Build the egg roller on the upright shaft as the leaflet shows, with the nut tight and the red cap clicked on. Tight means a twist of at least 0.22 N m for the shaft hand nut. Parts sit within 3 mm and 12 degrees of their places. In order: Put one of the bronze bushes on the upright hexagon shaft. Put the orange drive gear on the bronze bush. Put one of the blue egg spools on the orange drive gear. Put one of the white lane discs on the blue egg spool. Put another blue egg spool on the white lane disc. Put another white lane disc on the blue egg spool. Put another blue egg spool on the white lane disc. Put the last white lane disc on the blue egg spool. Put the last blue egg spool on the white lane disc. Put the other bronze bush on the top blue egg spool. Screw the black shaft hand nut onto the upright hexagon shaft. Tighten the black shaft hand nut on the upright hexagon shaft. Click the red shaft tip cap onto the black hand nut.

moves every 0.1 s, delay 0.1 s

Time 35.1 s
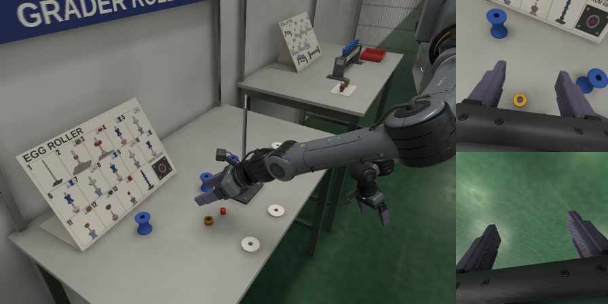C533 R642724484540591492462524589094e690637531 L477650433423560522527500596069e578566374

L449503488499493500500
L449503489500493500500
L449503490500493500500
L456503491500494500500
L467502494500496501500
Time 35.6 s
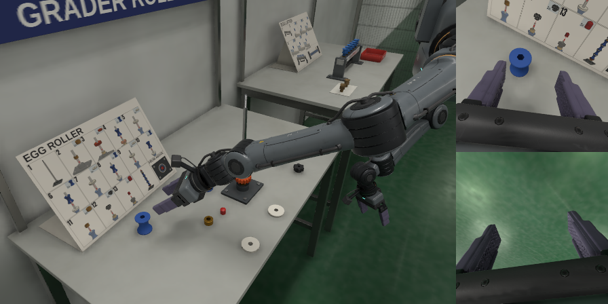C533 R642724484540591492462524589094e690637531 L449651426421561512515500599069e565572391

L481502496499497501500
L493502498499499500500
hold
hold
hold
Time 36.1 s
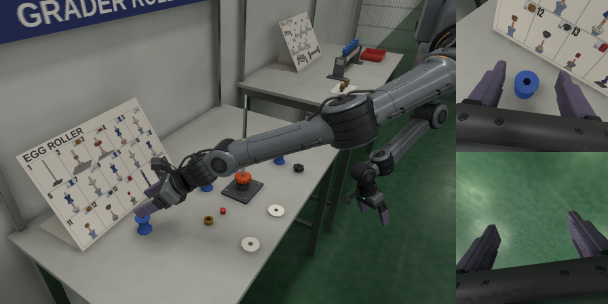C533 R642724484540591492462524589094e690637531 L439652424421560509511500599069e560576401

hold
hold
hold
L500501499
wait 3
L496508500500498500500
